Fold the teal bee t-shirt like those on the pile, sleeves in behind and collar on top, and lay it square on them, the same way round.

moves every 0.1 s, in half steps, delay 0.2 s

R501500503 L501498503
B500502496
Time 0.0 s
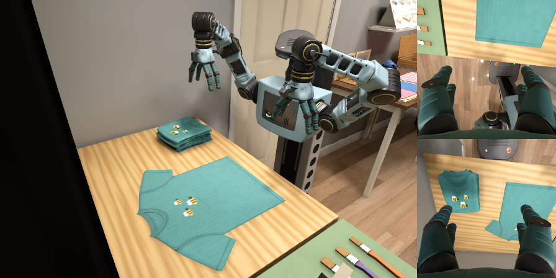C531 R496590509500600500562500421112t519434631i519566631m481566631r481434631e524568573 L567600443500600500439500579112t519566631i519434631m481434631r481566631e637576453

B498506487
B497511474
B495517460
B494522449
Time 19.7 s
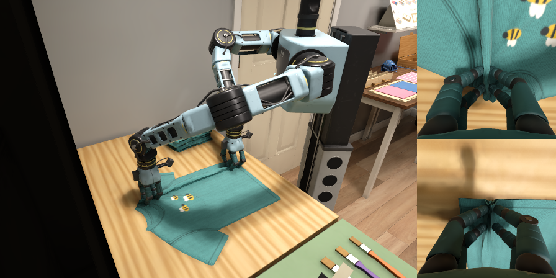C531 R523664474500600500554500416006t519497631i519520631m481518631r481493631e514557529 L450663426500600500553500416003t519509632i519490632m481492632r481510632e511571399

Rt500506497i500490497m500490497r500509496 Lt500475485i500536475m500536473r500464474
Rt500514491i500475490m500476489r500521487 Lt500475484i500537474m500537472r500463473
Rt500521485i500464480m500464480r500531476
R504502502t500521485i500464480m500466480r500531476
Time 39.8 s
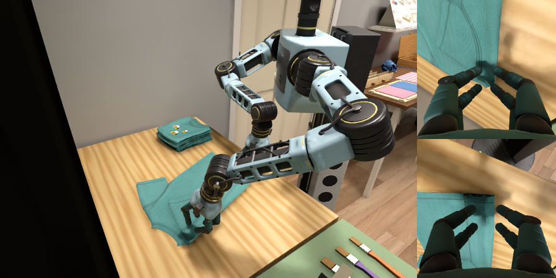C531 R543651457496600503579505439032t519475631i519524631m481524631r481476631e520588528 L491651388475595520575532442022t518520631i519482631m481482631r481518631e572564361

R505482498 L507480499495500496500i500498500r500502500
R504490500
L502496501
hold
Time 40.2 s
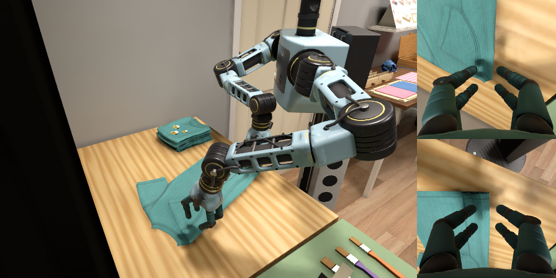C531 R544646457500600500579500439032t519475631i519524631m481524631r481476631e520587529 L492646387479596517576527440031t518524631i519477631m481476631r481523631e573564361

R501500503
hold
R498500504 L502498505
R498500506 L499498508
R492500509 L491498516499500497500
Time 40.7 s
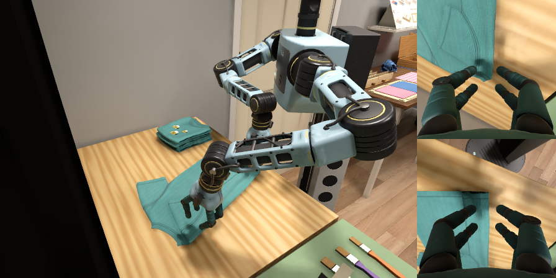C531 R544646457500600500579500439032t519475631i519524631m481524631r481476631e520587529 L492646387479596516576526440032t518524631i519476631m481476631r481524631e573564361

R487498514 L485498524497500497500
R479498519 L477498534497500497500
R472500525 L471498542495500496500
R466502529 L463498552496500494500
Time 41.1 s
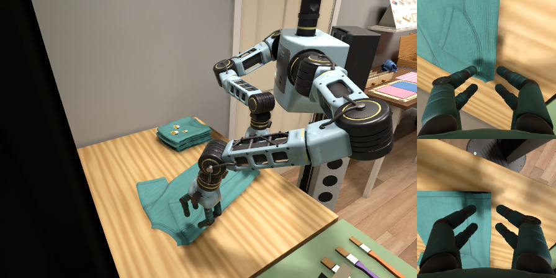C531 R542646458500600500579500439032t519475631i519524631m481524631r481476631e519587532 L490646389481597515576525440032t518524631i519476631m481476631r481524631e568564361

R462502534 L455498559494500493500
R458502537 L450500566494500493500
R455502539 L449500569494502493500
R452504541501502498500 L449500569494502493500
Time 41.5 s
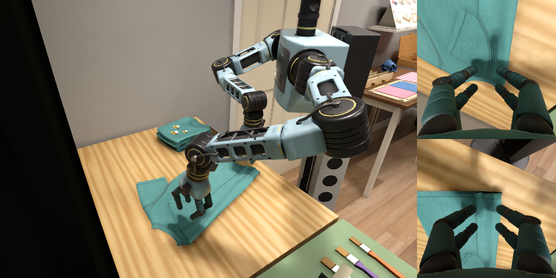C531 R535646463500600500579500439032t519475631i519524631m481524631r481476631e517586538 L483646398485598513577520440032t518524631i519476631m481476631r481524631e555563364

R452506541 L449500569494500493500
R454506541 L449500569494500493500
R454506541 L449500569494500493500
R454508541 L447502569493500495500
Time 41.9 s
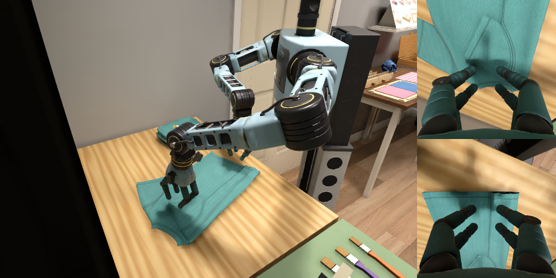C531 R528647469501600500579499438032t519475631i519524631m481524631r481476631e516585545 L475647409489599509577514438032t518524631i519476631m481476631r481524631e542563368

R454508541499500502500 L447502569493500495500
R455510539 L447504569494500493500
R455512539 L447504569494500493500
R455516539 L446508566494500493500
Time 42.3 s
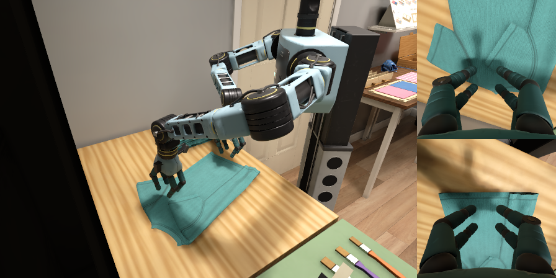C531 R518649477501600500579499438032t519475631i519524631m481524631r481476631e516584554 L464647422494600505578508438032t518524631i519476631m481476631r481524631e524564381

R458520538 L445514563493500495500
R460526537 L446522560493500495500
R464532534 L448530556
R469536528 L453536549
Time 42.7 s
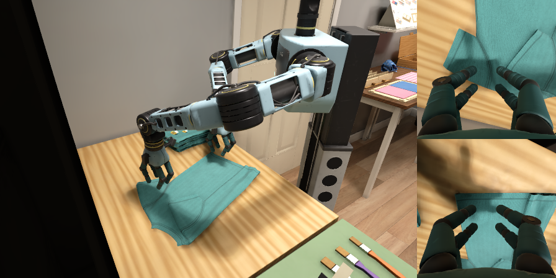C531 R510652484501600500579499438032t519475631i519524631m481524631r481476631e517584560 L454650433499600501578501438032t518524631i519476631m481476631r481524631e513567396

R478538521 L464542539
R487536514 L476544527499500502500
R494532508 L485542515
R496526505 L492534508
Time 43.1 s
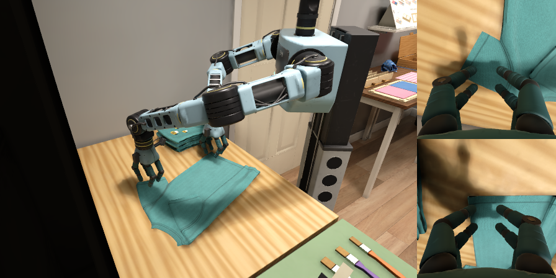C531 R504658488501600500579499438032t519475631i519524631m481524631r481476631e518586562 L446656442501600500578499438032t518524631i519476631m481476631r481524631e508573409

R499520502 L498526504
R502512501 L499514502
L502508501
hold
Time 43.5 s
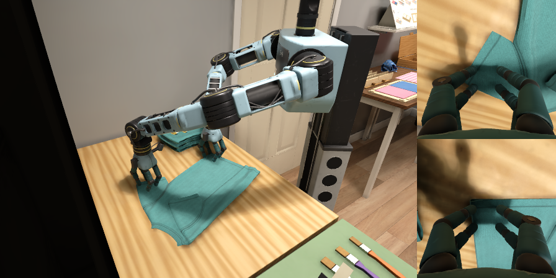C531 R503663489500600500579500438032t519476631i519524631m481524631r481476631e518587561 L444662443501600500579499438032t518524631i519476631m481476631r481524631e507576413

hold
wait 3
R500498500
hold
hold
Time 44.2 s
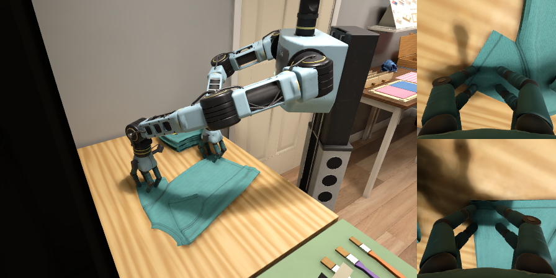C531 R504663489500600500578500438032t519476631i519524631m481524631r481476631e518588561 L444663443500600500578500438032t518524631i519476631m481476631r481524631e507577413

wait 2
R502500501
R502502501 L502502501
R502504501
R504506502 L502504501
R502506501
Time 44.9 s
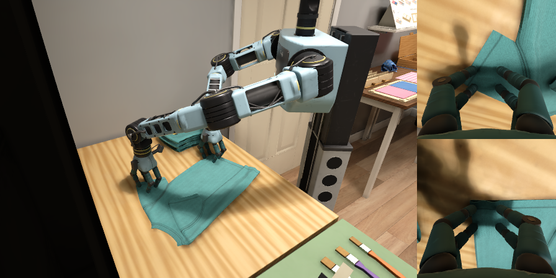C531 R503664489500600500578500438032t519476631i519524631m481524631r481476631e518588561 L444664443500600500578500438032t518524631i519476631m481476631r481524631e507577414

R502506501 L504504500
Lt501500499
hold
Rt499501500
